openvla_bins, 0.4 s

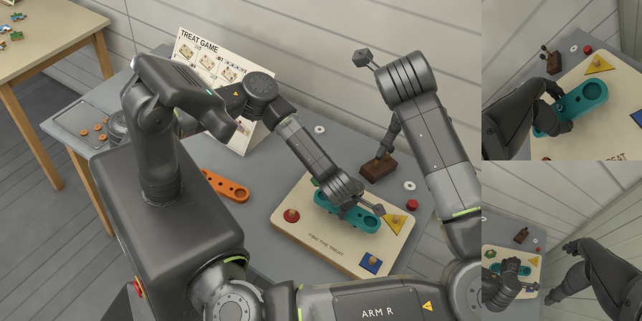R 319 -41 765, -1 65 76, 85 -39 35, 96, tips 15 -12 123, 21 106 124, 4 106 125, -13 107 122, -28 104 102. L 300 133 1104, -1 65 76, -61 60 -52, 48, tips 15 -14 124, 24 -77 125, 6 -77 125, -10 -42 56, -22 -42 51. Base. Camera 1010, 1 -65 -76

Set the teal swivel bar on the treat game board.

128 128 128 128 128 128 255 128 128 128 128 128 128 128 128 128 128 128 128 128 128 128 128 142 145 128 128 128 89 128 128 128 128 128 128 128 128 128 128 128 128 128 128 128 128 128 128
